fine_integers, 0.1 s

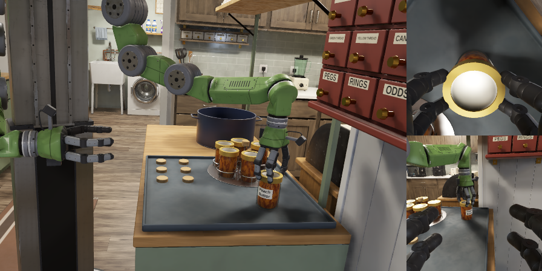R 443 32 236, 31 95 0, 95 -31 0, 81, tips 18 -48 146, 18 48 146, -18 48 146, -18 -49 147. L 543 498 112, 1 0 -100, 30 -95 0, 57, tips 19 36 146, 18 -37 146, -18 -36 146, -18 36 146. Base. Camera 1211 -228 485, -79 55 -27, 56 83 7
44318,3190,23585,-14366,-10407,-14376,8061,1810,-4824,14617,1842,4838,14613,-1842,4828,14617,-1842,-4867,14670,54284,49816,11219,31030,4810,117,5653,1854,3578,14582,1842,-3676,14617,-1842,-3593,14605,-1842,3559,14598,0,0,0

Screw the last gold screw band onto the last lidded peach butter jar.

44348,3216,23567,-14368,-10411,-14376,8392,1810,-5124,14717,1842,5138,14713,-1842,5128,14717,-1842,-5167,14670,54238,49809,10864,31046,4785,73,4157,1730,964,13789,2142,122,13417,-1542,113,13407,-1542,-159,13402,13,-9,-3
